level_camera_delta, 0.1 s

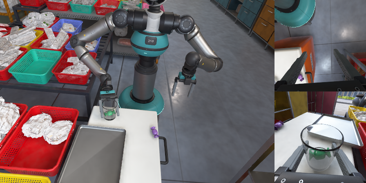R -81 718 665, 22 37 -90, -97 0 -24, 73. L 305 635 773, 0 100 0, 100 0 -3, 80. Camera 831, 6 63 77, 100 -9 0

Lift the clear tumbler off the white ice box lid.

R493476493499500500490
